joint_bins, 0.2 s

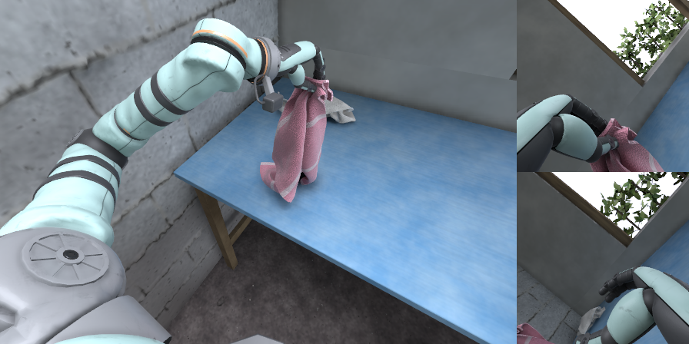R joints 28 86 -59 119 59 48 78, 433 -228 999, 17 97 17, 99 -17 0, 56, tips 13 5 104, 18 74 105, 3 73 105. L joints 46 65 -11 128 70 -79 62, 527 215 1132, 50 -17 -85, -81 27 -53, 2, tips 16 -34 104, 18 -50 107, 5 -48 105. Torso joints 240. Base. Head 34 41. Camera 129 47 1364, 53 42 -74, 56 -83 -7

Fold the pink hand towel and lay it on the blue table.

128 128 128 128 128 128 128 179 128 128 128 128 128 128 128 128 128 145 121 123 122 129 128 126 0 128 128 128 128 128 128 128 128 128 128 128 128 128 128 128
